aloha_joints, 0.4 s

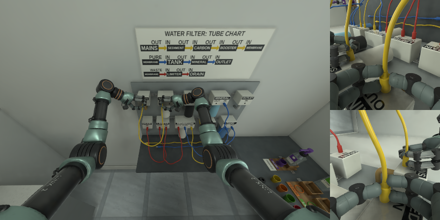R joints 49 -6 61 57 -87 -75, 673 26 428, 15 89 -43, -6 44 89, 6, tips 0 -12 130, 12 10 130, -12 11 131. L joints 50 8 67 54 -100 -76, 672 132 426, 19 -73 -66, 8 68 -73, 6, tips 0 13 130, 12 -10 130, -12 -11 131. Torso joints 891. Base. Head 0 41. Camera 136 0 861, 75 0 -66, 0 -100 0
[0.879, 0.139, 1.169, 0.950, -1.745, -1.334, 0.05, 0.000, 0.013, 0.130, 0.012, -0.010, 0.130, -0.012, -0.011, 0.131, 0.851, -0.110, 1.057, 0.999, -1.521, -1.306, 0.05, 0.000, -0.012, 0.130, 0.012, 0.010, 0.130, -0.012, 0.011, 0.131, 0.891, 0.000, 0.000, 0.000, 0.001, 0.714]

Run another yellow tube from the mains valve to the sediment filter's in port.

[0.878, 0.140, 1.178, 0.953, -1.750, -1.331, 0.20, 0.000, 0.021, 0.129, 0.012, -0.020, 0.130, -0.012, -0.020, 0.130, 0.844, -0.111, 1.077, 0.999, -1.527, -1.299, 0.20, 0.000, -0.021, 0.130, 0.012, 0.020, 0.131, -0.012, 0.020, 0.130, 0.891, 0.000, 0.000, 0.000, 0.001, 0.716]
